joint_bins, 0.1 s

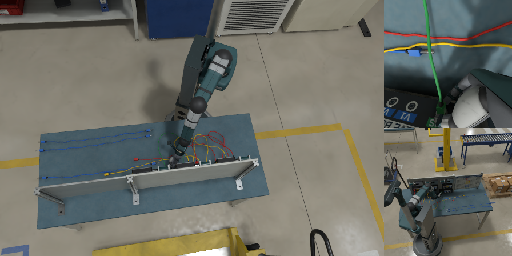R joints 98 84 85 -42 -171, -51 -633 950, -24 -97 -3, 13 0 -99, 12, tips 15 28 124, 15 66 126, 6 44 73. Torso joints 936. Base. Camera 36 -1060 2802, -1 39 -92, 95 30 11

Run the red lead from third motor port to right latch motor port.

128 126 136 122 128 32 128 128 128 128 128 128 128 127 129 128 128 128 128
